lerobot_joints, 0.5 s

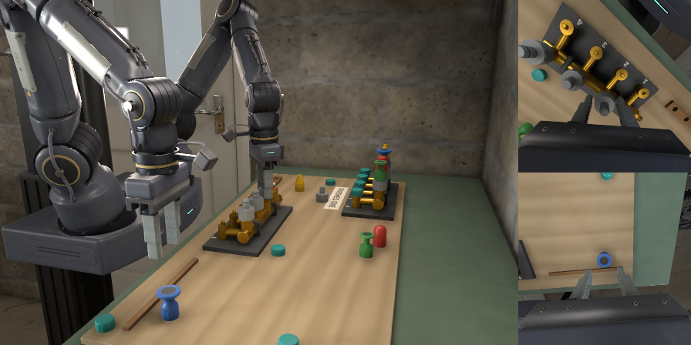R joints -22 8 -41 117 -17 51 -9, 348 -336 145, 0 0 -100, 1 -100 0, 46. L joints -4 31 24 117 -39 51 -90, 373 86 101, 0 0 -100, -57 82 0, 45. Torso joints 512. Base. Camera 715 -909 447, -32 91 -27, 94 33 -3
{"right_j1.pos": -21.6, "right_j2.pos": 8.1, "right_j3.pos": -41.0, "right_j4.pos": 117.0, "right_j5.pos": -17.4, "right_j6.pos": 51.4, "right_j7.pos": -9.1, "right_grip.pos": 42, "left_j1.pos": -4.0, "left_j2.pos": 31.1, "left_j3.pos": 23.9, "left_j4.pos": 116.6, "left_j5.pos": -39.4, "left_j6.pos": 51.4, "left_j7.pos": -89.8, "left_grip.pos": 41, "t1.pos": 511.8, "forward.pos": 0.0, "left.pos": 0.0, "turn_left.pos": 0.0}

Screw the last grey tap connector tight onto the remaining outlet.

{"right_j1.pos": -21.6, "right_j2.pos": 8.1, "right_j3.pos": -41.0, "right_j4.pos": 117.0, "right_j5.pos": -17.3, "right_j6.pos": 51.4, "right_j7.pos": -9.2, "right_grip.pos": 42, "left_j1.pos": -16.1, "left_j2.pos": 29.3, "left_j3.pos": 9.0, "left_j4.pos": 116.6, "left_j5.pos": -31.3, "left_j6.pos": 47.5, "left_j7.pos": -28.9, "left_grip.pos": 41, "t1.pos": 511.8, "forward.pos": -0.2, "left.pos": 0.1, "turn_left.pos": 0.0}
